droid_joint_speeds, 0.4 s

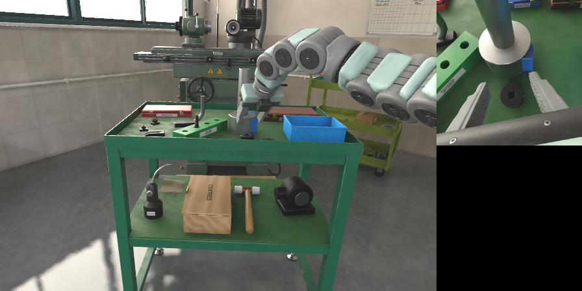R joints -62 9 28 20 31 -25 -147, 722 349 71, 62 22 -75, 33 -94 0, 60. Torso joints 285. Base. Camera -176 358 316, 93 9 -35, 11 -99 2

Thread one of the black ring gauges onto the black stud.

[-0.12, 0.00, -0.05, -0.10, -0.11, 0.10, -0.09, 0.45, 0.000, 0.000, 0.000, 0.000]
